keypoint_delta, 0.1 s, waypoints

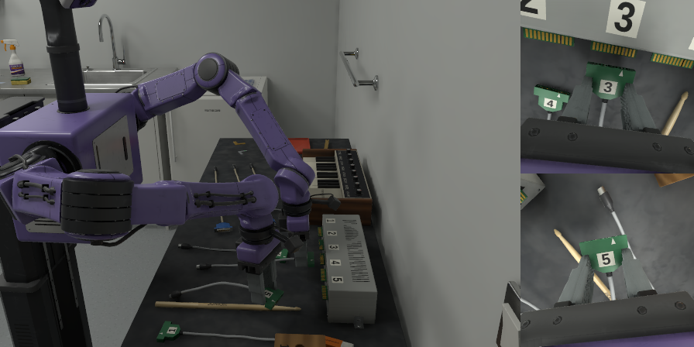R -5 609 851, 8 100 -4, -47 0 -88, 39. L 87 650 1048, 9 100 -1, -8 0 -100, 39. Base. Camera 707, -1 38 93, 100 2 0

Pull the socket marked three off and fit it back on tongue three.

R499500500483500466520500533 L499500500505500539499500461 B501500500
